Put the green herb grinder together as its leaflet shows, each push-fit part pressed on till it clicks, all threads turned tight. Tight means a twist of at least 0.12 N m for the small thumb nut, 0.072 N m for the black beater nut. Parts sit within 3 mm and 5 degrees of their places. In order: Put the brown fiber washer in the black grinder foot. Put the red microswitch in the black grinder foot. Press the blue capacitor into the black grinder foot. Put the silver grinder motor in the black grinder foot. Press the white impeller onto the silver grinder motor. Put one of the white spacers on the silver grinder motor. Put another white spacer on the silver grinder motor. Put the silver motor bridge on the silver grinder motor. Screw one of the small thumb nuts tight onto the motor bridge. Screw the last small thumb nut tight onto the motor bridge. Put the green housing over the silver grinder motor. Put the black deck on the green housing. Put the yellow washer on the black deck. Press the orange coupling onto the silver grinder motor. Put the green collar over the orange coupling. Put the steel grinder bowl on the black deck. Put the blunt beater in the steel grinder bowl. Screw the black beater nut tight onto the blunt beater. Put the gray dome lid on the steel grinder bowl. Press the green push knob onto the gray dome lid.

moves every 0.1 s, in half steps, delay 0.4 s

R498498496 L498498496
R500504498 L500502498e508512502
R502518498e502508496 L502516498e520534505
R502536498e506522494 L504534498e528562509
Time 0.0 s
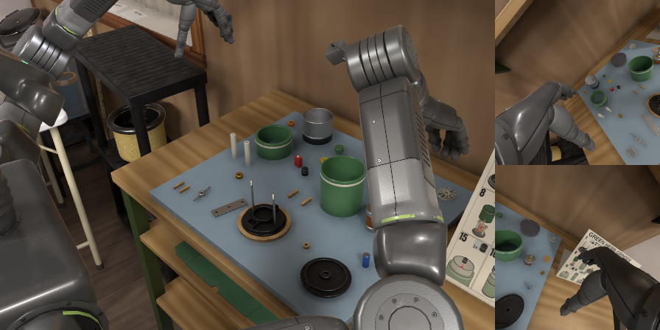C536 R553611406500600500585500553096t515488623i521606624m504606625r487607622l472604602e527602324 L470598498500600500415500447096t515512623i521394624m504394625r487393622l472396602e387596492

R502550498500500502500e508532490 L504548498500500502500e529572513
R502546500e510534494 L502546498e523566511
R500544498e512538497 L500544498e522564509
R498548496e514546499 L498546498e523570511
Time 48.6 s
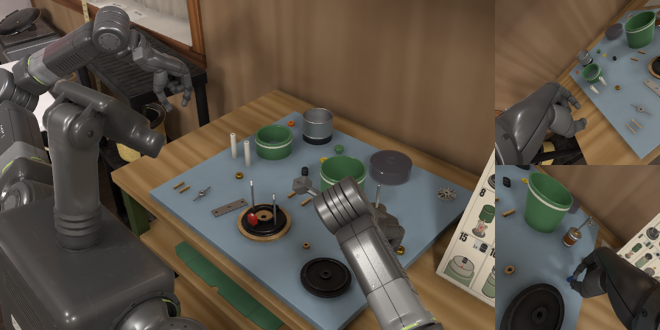C536 R542672416500600500574500567000t515537624i516559625m507544566r490540559l479539553e544648326 L449635504500600500413500451011t515472624i515435625m506456574r490460566l478461559e358622501

R450446544500486500500
R439446555500484500500r500501499l500501499
R431450565500484500500
R427456567500486500500
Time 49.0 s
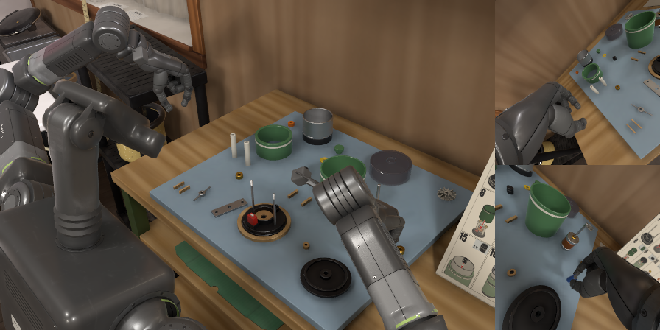C536 R541666417500600500572500569000t515537624i516559625m507544563r490541557l479541552e545645329 L449635504500600500413500451011t515472624i515435625m506456574r490460566l478461559e358622501

R425466566500488500500
R425472566500488500500 L498498496
R422482570502486500500
R425496568502486500500
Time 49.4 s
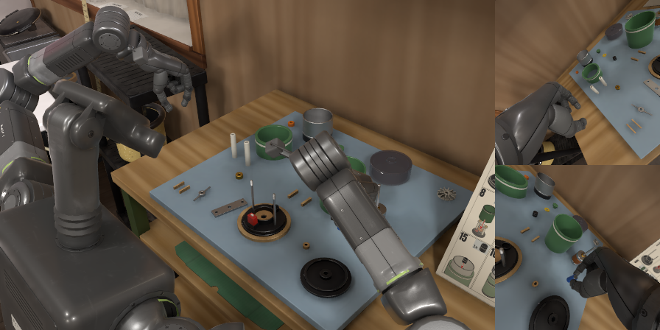C536 R528654429500600500564500577000t515537624i516559625m507545563r490542556l478542551e546638349 L449635504500600500413500451011t515472624i515435625m506456574r490460566l478461559e358622501

R433514561500486500500
R446530549500486500500
R464544532502486500500
R479554517502488500500
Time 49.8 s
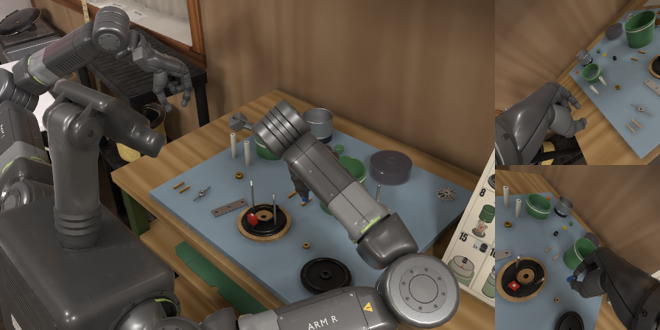C536 R515650442500600500557500582000t515537624i516559625m507545563r490542556l478542551e544633364 L449635504500600500413500451011t515472624i515435625m506456574r490460566l478461559e358622501

R490546504
R496532498
R498516498
hold
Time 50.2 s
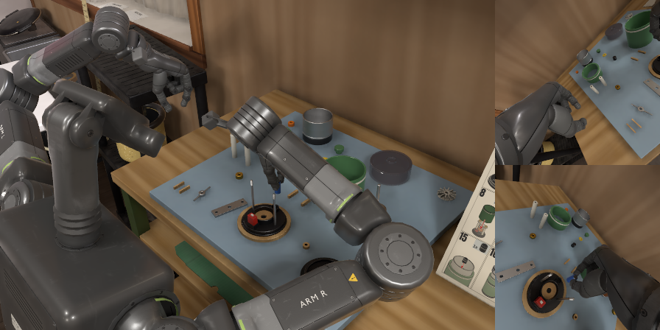C536 R503655453500600499549500587000t515537624i516559625m507545563r490542556l478542551e540635376 L449635505500600499413500451011t515472624i515435625m506456574r490460566l478461559e358622501

R500498498500498500500 L500498498
hold
hold
hold
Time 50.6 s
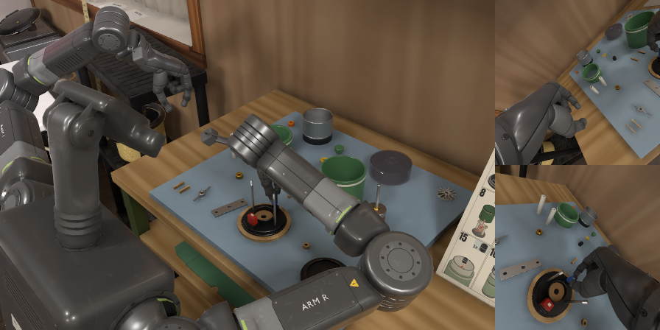C536 R502663454501600500547500588000t515537624i516559625m507545563r490542556l478542551e541639376 L449635504500600500413500451011t515472624i515435625m506456574r490460566l478461559e358622501

hold
hold
hold
R500498496
hold
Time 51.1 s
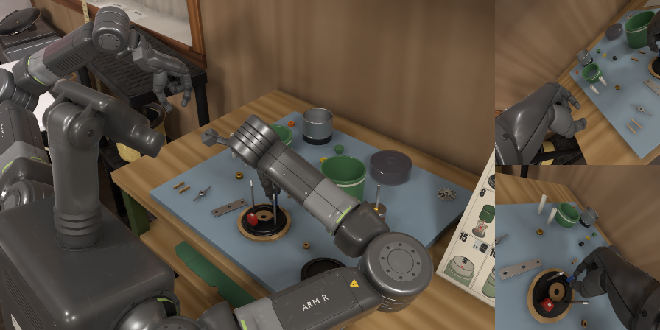C536 R502663454501600500546500589000t515537624i516559625m507545563r490542556l478542551e541639375 L449635504500600499413500451011t515472624i515435625m506456574r490460566l478461559e358622501

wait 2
R500500498
R500504496
R500506496
R500506496
R500504498
R500504498
R500502498
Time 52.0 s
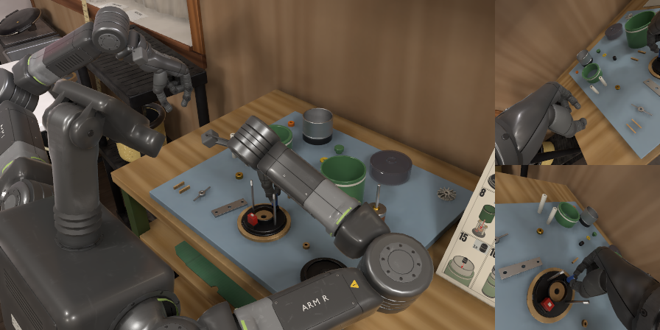C536 R502664454501600500546500589000t515537624i516559625m507545563r490542556l478542551e541640375 L449635504500600499413500451011t515472624i515435625m506456574r490460566l478461559e358622501

R500502496
R500502496
hold
hold
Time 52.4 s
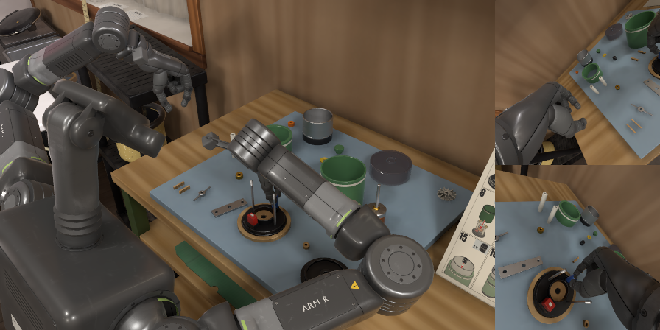C536 R502665454501600500546500589000t515537624i516559625m507545563r490542556l478542551e541640375 L449635504500600499413500451011t515472624i515435625m506456574r490460566l478461559e358622501

Rt501516494i503482493r500501500
Rt503524489i505474488
R498504496t503526488i505473487
R498506496t503526489
R498508496t503525489
R500510496
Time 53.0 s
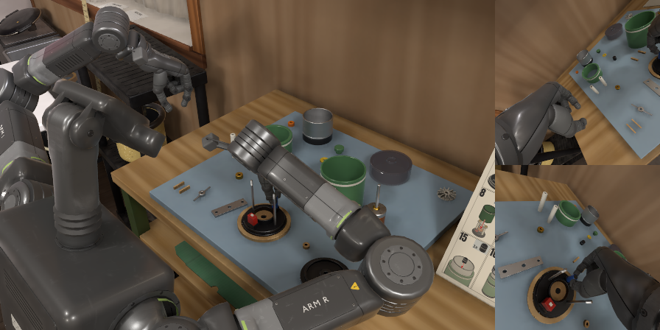C536 R502665454501600500546500589000t515537624i516559625m507545563r490542556l478542551e541641375 L449635504500600499413500451011t515472624i515435625m506456574r490460566l478461559e358622501

R500514496
R498514496
R498514496
R498514498498500502500
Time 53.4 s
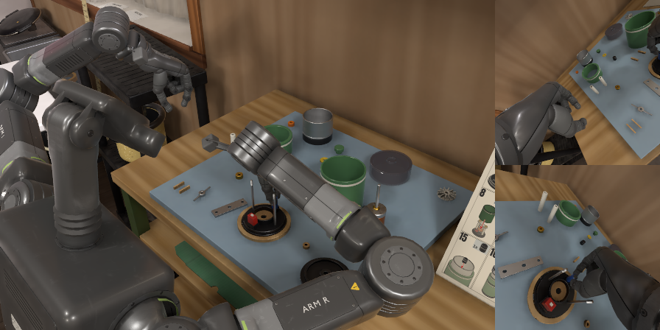C536 R502666454501600500546499589000t515538624i517559625m507545563r490543556l478542551e541641375 L449635504500600499413500451011t515472624i515435625m506456574r490460566l478461559e358622501

hold
hold
hold
R496512494t505529486i505469484
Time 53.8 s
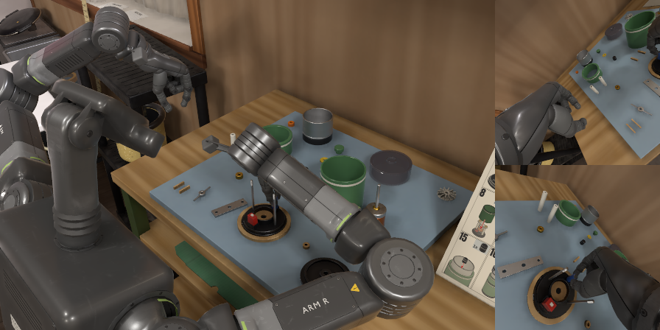C536 R502666454501600501546499589000t515538624i517559625m507545563r490543556l478542551e541641375 L449635504500600499413500451011t515472624i515435625m506456574r490460566l478461559e358622501

R494512494
R496514494i506468483
R496518496
R496520496
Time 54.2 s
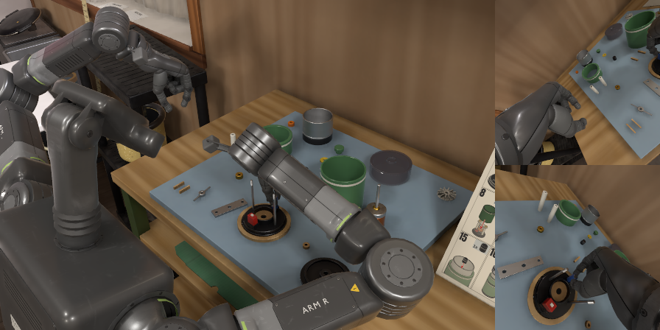C536 R502666454500600501546499589000t515538624i517559625m507545563r490543556l478542551e541642375 L449635504500600499413500451011t515472624i515435625m506456574r490460566l478461559e358622501

R496522494t504530485i506469484
R498526494
R498526494
hold
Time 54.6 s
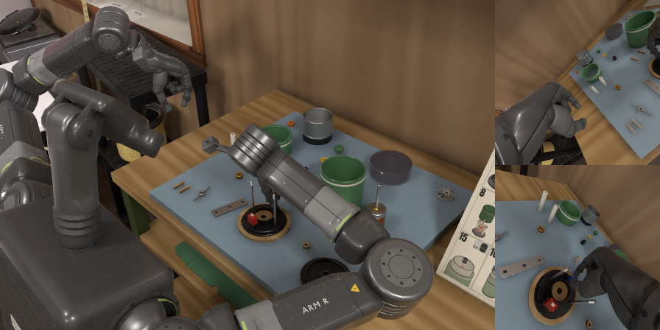C536 R502667454500600501546499589000t515538623i516559625m507545563r490543556l478542551e541642375 L449635504500600499413500451011t515472624i515435625m506456574r490460566l478461559e358622501

R492514498
Rt507520490
Rt504491504i498507502m499499511r500497510l501497509
Rt504494505
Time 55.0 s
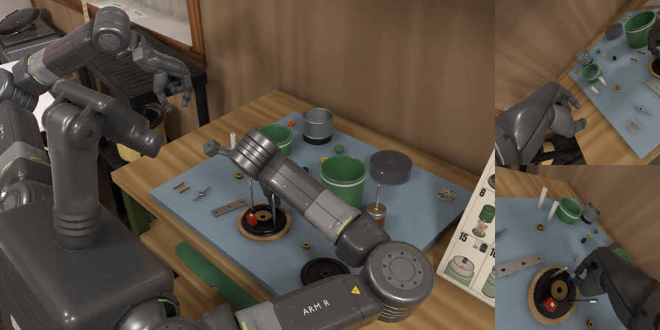C536 R502669453500600500547499588000t512547620i517554623m507545563r490543556l478542551e541643374 L449635504500600499413500451011t515472624i515435625m506456574r490460566l478461559e358622501

Rt504496504
R494504498t504498501i500498499
Rt505504498i501493498m500500499r500500499l500500499
Rt505505498i501492498r500501498
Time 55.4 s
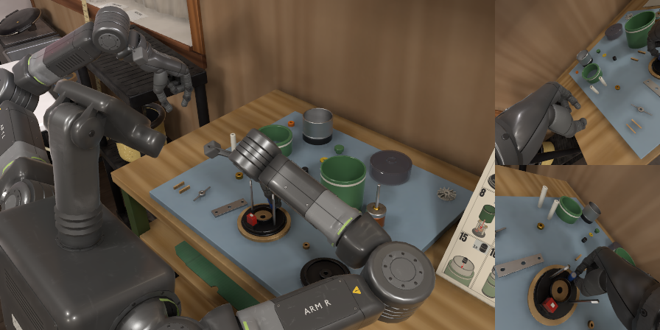C536 R502670453500600500547500588000t511544622i516559625m506543572r490540564l479539558e541643374 L449635504500600500413500451011t515472624i515435625m506456574r490460566l478461559e358622501

R496500498t505503499i501494499r500500498
R498496496t504494501i500501500r500501500
R498494496t504485501i499508500m500500501r500500502l500500501
Rt503483501i499510500m500500502
R496492498t504482502i499509501
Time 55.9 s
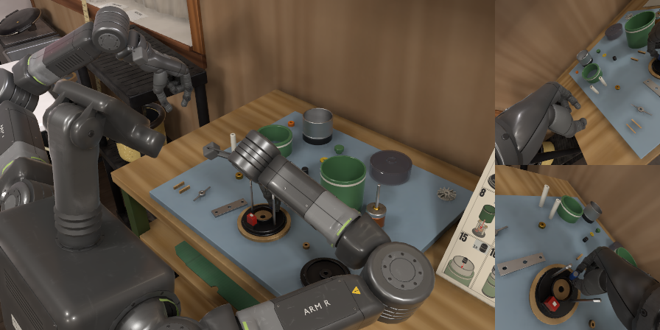C536 R502670453500600500546500589000t511543623i516558625m506544573r490540564l479539558e541643374 L449635504500600500413500451011t515472624i515435625m506456574r490460566l478461559e358622501

R496488496t505482502
R494484496t506482502i500502500
R498480496t502492501
R500482498t499502501
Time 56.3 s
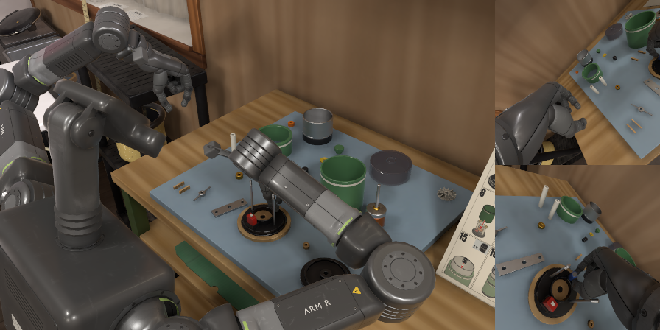C536 R502669453500600500546500589004t512536622i515566625m506544574r490540566l478539559e541643374 L449635505500600499413500451011t515472624i515435625m506456574r490460566l478461559e358622501

Rt499505500
Rt499505500
hold
hold
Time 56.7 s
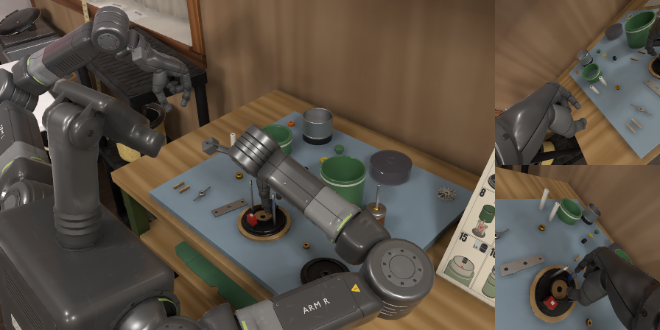C536 R502666453500600500546500589023t517519624i515569625m506544574r490540566l478539559e541641374 L449635504500600500413500451011t515472624i515435625m506456574r490460566l478461559e358622501

hold
R500490498t500503500i500498500
R500484498t500505500i500496500
R498478498t500505500i500496500
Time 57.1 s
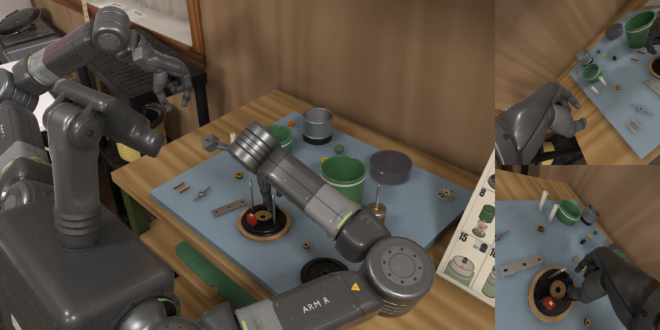C536 R502666453500600500546500589017t515524625i515569625m506544574r490540566l478539559e541641374 L449635504500600499413500451011t515472624i515435625m506456574r490460566l478461559e358622501

R494480500t500505500i500495500
R490486502t500505500i500495500
R486494503t499505500i500495500
Rt499505500i500495500
R496498498t500505500i501495500
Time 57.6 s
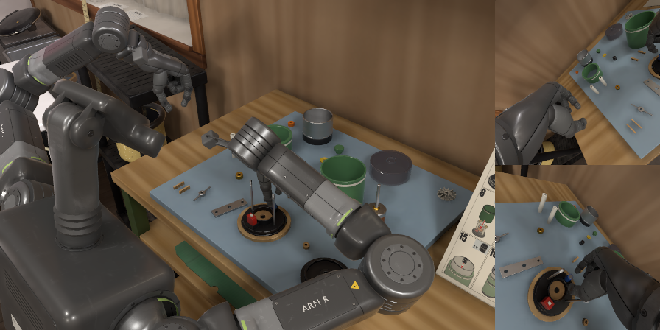C536 R502663453500600500546500589011t515529625i515566625m506544574r490540566l478539559e541639375 L449635504500600499413500451011t515472624i515435625m506456574r490460566l478461559e358622501

Rt500505500i500495500
Rt500505500i500495500
Rt500505500i501495500
Rt500503499
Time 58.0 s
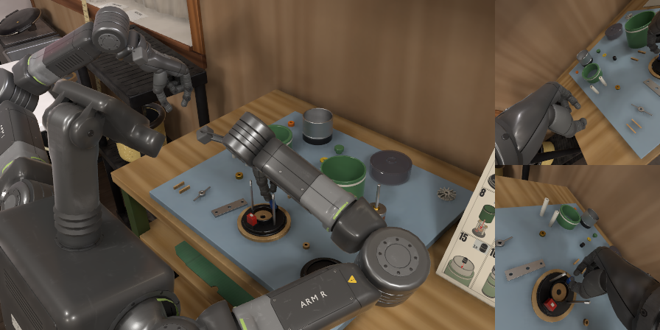C536 R499662454500600500546500589002t515535625i516560626m506544574r490540566l478539559e540638377 L449635504500600499413500451011t515472624i515435625m506456574r490460566l478461559e358622501

Rt500508497i501492497m500500499r500500499l501500499
Rt501515494i502485494m500500497r500500497l501501498
Rt501516494i502485494l501500497
Rt501506498i501495498m500500497r500500497l501500497
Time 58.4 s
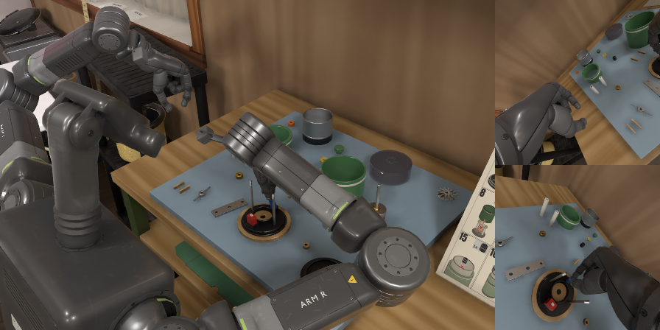C536 R500662454500600500546500589000t515540625i516554626m506544574r490540566l478539559e540638377 L449635504500600499413500451011t515472624i515435625m506456574r490460566l478461559e358622501

Rt501503499i501497499m500500497r500500497
Ri501497499m500500497r500500497l500500498
R498502496m500500497r500501498l500501499
R498504496
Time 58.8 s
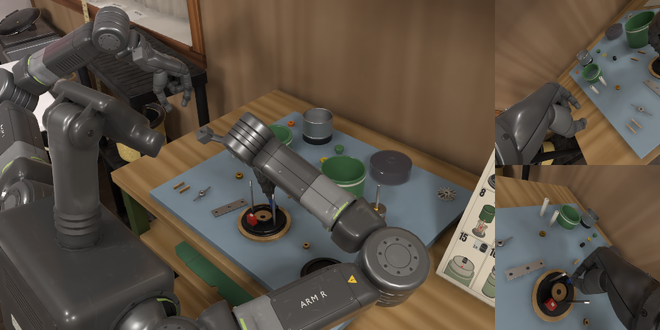C536 R500662454500600500546500589000t514543624i516552625m506544572r490540564l479539557e540638377 L449635504500600499413500451011t515472624i515435625m506456574r490460566l478461559e358622501

R498504496l500501500
R500502496
R502502496m500500501
R504504496t501503499
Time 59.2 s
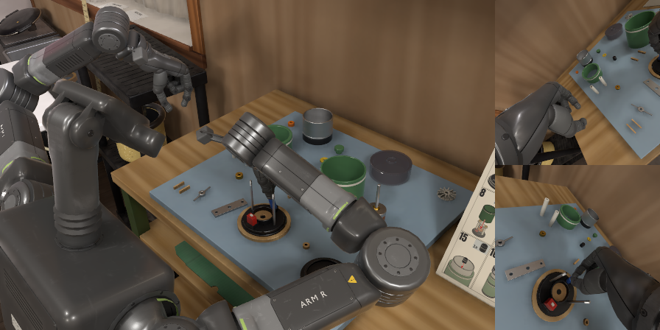C536 R499662454500600500546500589000t515542624i517553626m506544568r490541560l479540555e540638377 L449635504500600499413500451011t515472624i515435625m506456574r490460566l478461559e358622501

R506504496i500497499
R508504496
R510504496
R508504496
